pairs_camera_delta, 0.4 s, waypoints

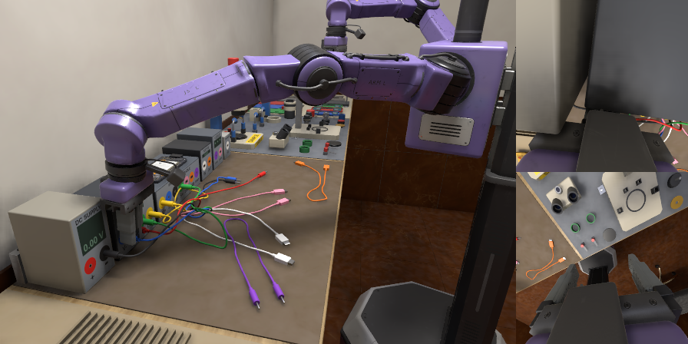R 261 -338 1258, 0 93 37, 54 -31 78, 94. L -239 118 684, -9 91 40, 26 -36 89, 10. Base. Camera 412, 0 -93 -37

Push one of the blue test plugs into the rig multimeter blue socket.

R: position x=-3 y=+1 z=+1 rotation rx=+0.0 ry=+0.1 rz=-0.2 | L: position x=+0 y=+1 z=+0 rotation rx=+0.1 ry=-0.8 rz=+1.4 grip=-10 | base forward=+0 left=+0 turn_left=-0.1
